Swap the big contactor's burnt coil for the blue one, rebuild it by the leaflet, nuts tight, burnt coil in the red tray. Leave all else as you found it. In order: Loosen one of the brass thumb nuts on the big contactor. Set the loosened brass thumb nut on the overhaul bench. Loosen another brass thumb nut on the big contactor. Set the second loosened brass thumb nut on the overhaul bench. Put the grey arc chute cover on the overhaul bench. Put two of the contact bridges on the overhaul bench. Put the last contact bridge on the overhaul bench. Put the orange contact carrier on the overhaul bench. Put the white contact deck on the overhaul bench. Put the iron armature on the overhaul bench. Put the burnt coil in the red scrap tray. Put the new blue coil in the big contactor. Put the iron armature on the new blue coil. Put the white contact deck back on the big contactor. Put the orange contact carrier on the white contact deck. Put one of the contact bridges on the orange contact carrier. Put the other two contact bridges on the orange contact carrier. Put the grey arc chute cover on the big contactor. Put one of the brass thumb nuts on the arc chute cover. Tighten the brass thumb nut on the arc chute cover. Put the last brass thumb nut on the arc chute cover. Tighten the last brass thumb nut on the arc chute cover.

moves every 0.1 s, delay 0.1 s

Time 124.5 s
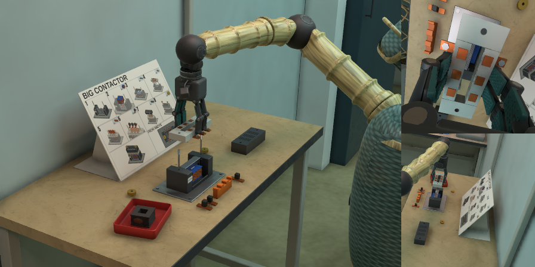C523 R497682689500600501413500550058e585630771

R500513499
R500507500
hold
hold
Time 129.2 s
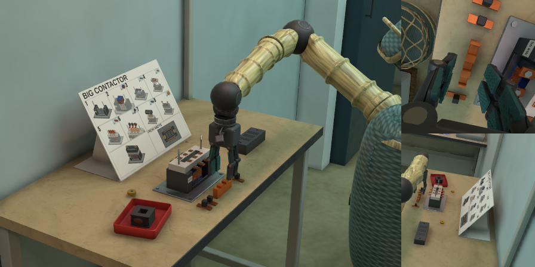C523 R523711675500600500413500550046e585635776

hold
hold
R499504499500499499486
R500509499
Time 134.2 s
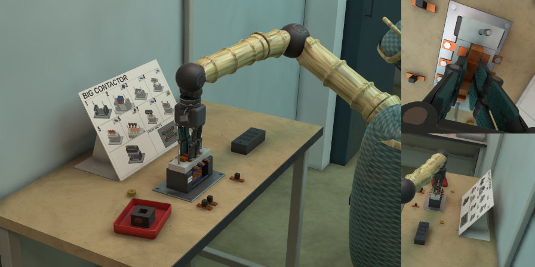C523 R497702689500600500413500550016e581638774

hold
R500500500
R500495500
R501489499
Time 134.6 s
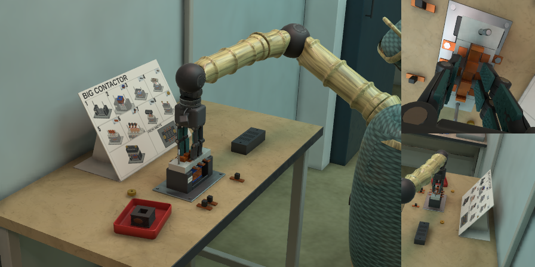C523 R497701689500600500414500550032e582638774

R504482496
R508479492e503491497
R517484485e504491498
R527492480500499500514e506491499
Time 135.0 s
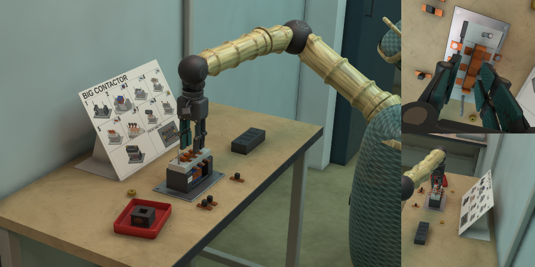C523 R501694685500600500414500550032e583634773

R537501482e510492504
R542509488e514495510
R543516500e517500518
R541521511e520506524
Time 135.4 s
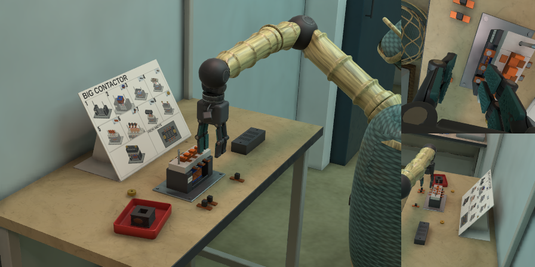C523 R516696680499600500413499550047e587631775

R536524519e522510527
R531525523e522512527
R521523519e515512520
R511521512e507511512
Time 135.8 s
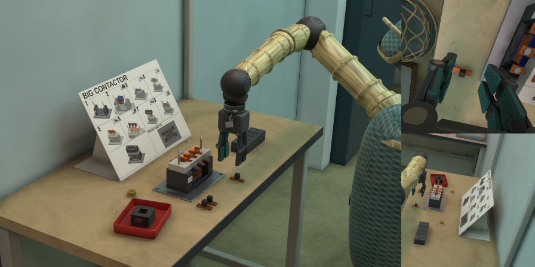C523 R531706688499600500413499550046e596635786

R504518504e501507505
R501513501e498505502
R501507500e498504501
hold
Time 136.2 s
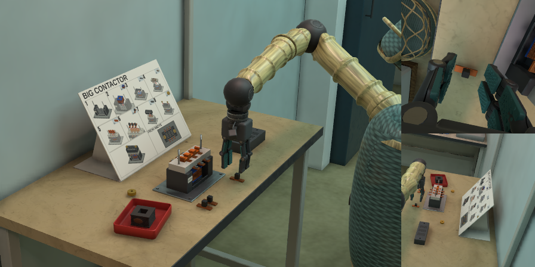C523 R532713690500600500413500550047e598638790

hold
hold
R499504499500500500484
R499510499
R500515500
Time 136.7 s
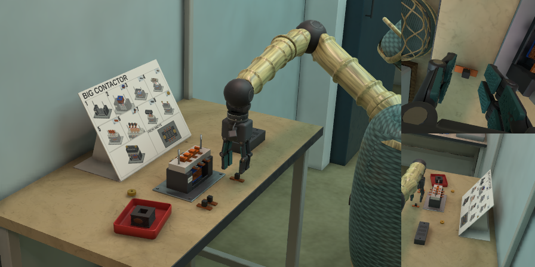C523 R532714690500600500413500550046e598639790

R500517500
R500515500e495508501
R499511500e495508500
R500506500
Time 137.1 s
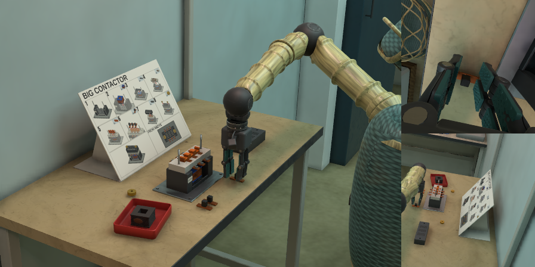C523 R532721690500600500413500550030e595642790

hold
hold
hold
R499500499500500500470
hold
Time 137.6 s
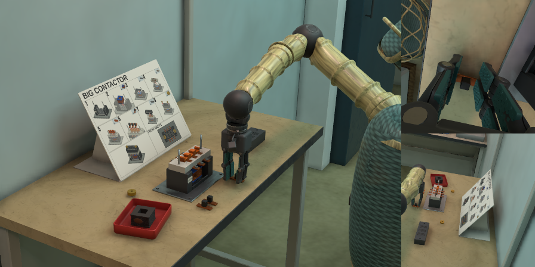C523 R532722690500600500413500550030e596642791

hold
hold
hold
hold
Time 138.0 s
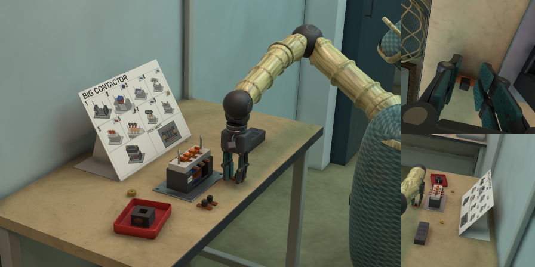C523 R532722690500600500413500550030e595642790

hold
hold
R500499500
R500494500
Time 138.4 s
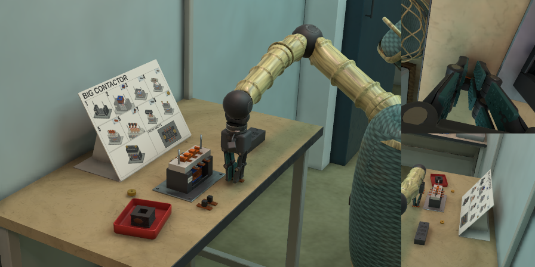C523 R532722690500600500413500550013e595642790

R499487499
R495476494e499490493
R489467489e495486487
R481463484e490483481
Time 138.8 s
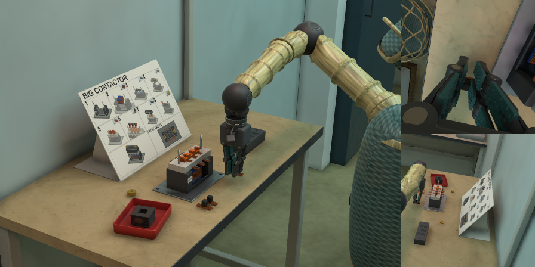C523 R531715689500600500413500550013e596640789

R474462481e484484475
R468463484e483487475
R464465490e484489477
R462468501e488493483
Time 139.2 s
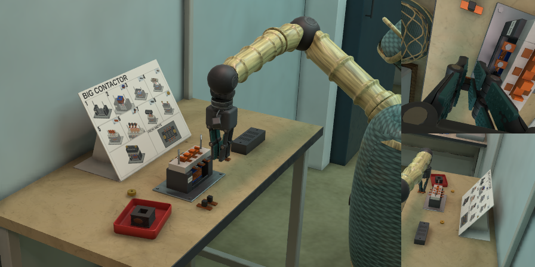C523 R516697682501600500413500550013e589632778

R462471511e491496488
R466479520e495500495
R472488524e498503500
R482501519e498505502
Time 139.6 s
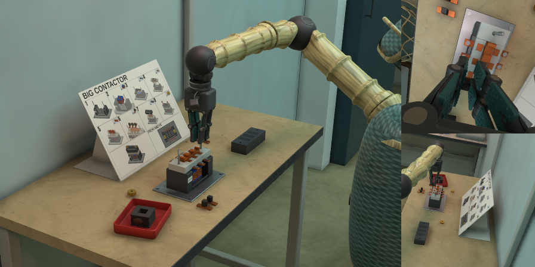C523 R502687689500600500413501550013e586632775

R491510511e498506503
R497514504e498506502
R499514501e498506502
R500509500
